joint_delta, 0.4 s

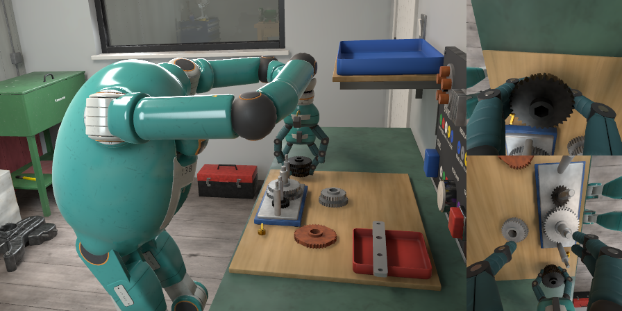R joints 104 33 -65 93 93 -98 -98, 444 22 143, -2 1 -100, -100 0 2, 89, tips 0 -54 145, 12 52 147, -12 52 147. L joints 83 68 -68 117 -94 85 67, 425 200 34, -2 0 -100, 100 0 -2, 44, tips 0 33 145, 12 -27 146, -12 -29 146. Torso joints 448. Base. Camera 557 -1138 573, -23 91 -34, 97 23 -6

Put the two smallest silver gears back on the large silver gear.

R498437468295459533350501t500499500i500501500m500500500 L501500501500502501500485t500468488i500527491m500529490 B500500500
